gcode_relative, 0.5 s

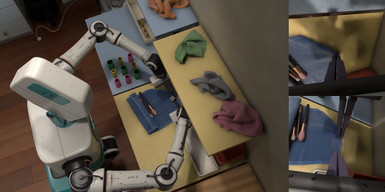R 571 36 38, 15 51 -84, 97 7 22, 3. L 568 131 38, 24 -29 -93, 97 7 23, 4. Base. Camera 267 -600 1515, 9 46 -88, 93 -35 -9

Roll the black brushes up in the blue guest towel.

T1 G91 G1 X4.0 Y0.7 Z-10.1 A0.2 B2.6 C0.1 S0.0
T2 G91 G1 X4.8 Y-0.5 Z-9.4 A0.2 B2.2 C0.0 S0.0
